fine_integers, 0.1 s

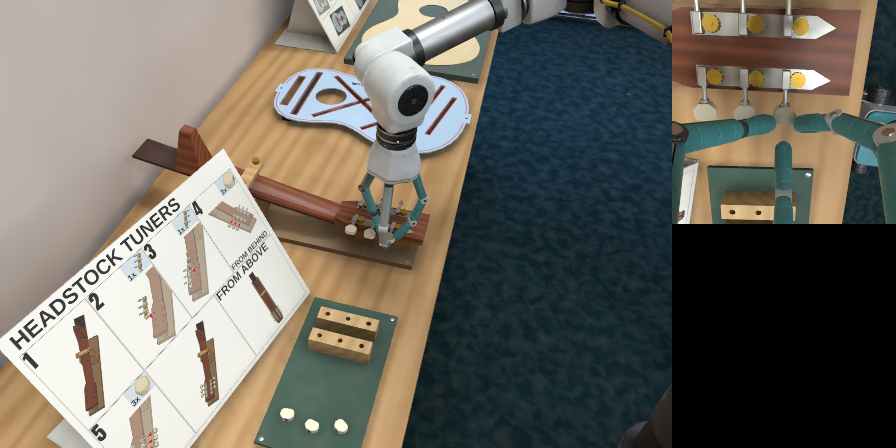R 472 -227 937, 0 -1 -100, -93 38 0, 18, tips 0 -15 199, 12 9 199, -14 7 199. Base. Camera 274 485 1668, 28 -67 -69, -92 -38 0
47151,-22683,93714,17463,-26051,53,1758,0,-1456,19870,1244,863,19908,-1401,744,19936,0,0,0

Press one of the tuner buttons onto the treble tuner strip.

46506,-17004,94007,21103,-23212,40,1690,0,-1449,19865,1187,799,19878,-1383,721,19931,2,-1,0
